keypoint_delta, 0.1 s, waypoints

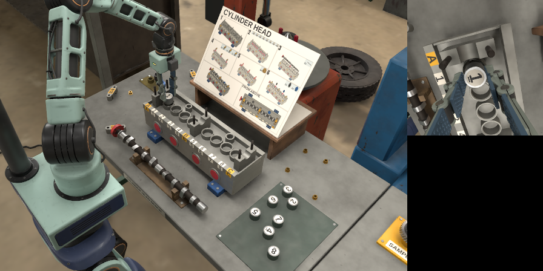R -131 940 1156, 0 100 0, 73 0 69, 34. Base. Camera 1120, 0 71 70, 100 0 0

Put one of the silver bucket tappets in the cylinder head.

R499518499526501523477500478 B500500500
